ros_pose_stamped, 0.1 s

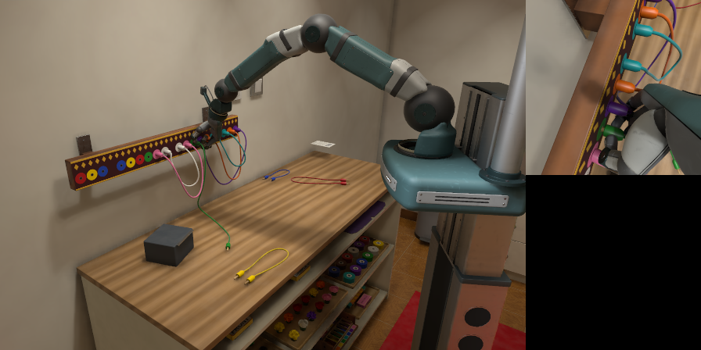R 743 -274 1104, 77 24 -59, -35 -61 -71, 3, tips 17 34 106, 18 60 108, 7 44 68. Base. Camera 342 984 1506, 12 -92 -37, -99 -13 0
pose: {position: {x: 0.7426, y: -0.2737, z: 1.1039}, orientation: {x: -0.828, y: 0.333, z: -0.348, w: 0.287}}
gripper: {position: 0.0029}
thumb: {thumb_x: 0.0167, thumb_y: 0.0341, thumb_z: 0.1058}
index: {index_x: 0.0181, index_y: 0.0604, index_z: 0.1077}
middle: {middle_x: 0.0065, middle_y: 0.0436, middle_z: 0.0679}
base: {forward: 0.0000, left: 0.0000, turn_left: 0.000}

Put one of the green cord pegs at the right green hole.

pose: {position: {x: 0.7358, y: -0.2688, z: 1.1033}, orientation: {x: -0.829, y: 0.332, z: -0.346, w: 0.287}}
gripper: {position: 0.0174}
thumb: {thumb_x: 0.0177, thumb_y: 0.0237, thumb_z: 0.1063}
index: {index_x: 0.0171, index_y: 0.0701, index_z: 0.1072}
middle: {middle_x: 0.0065, middle_y: 0.0439, middle_z: 0.0733}
base: {forward: -0.0002, left: 0.0000, turn_left: 0.000}
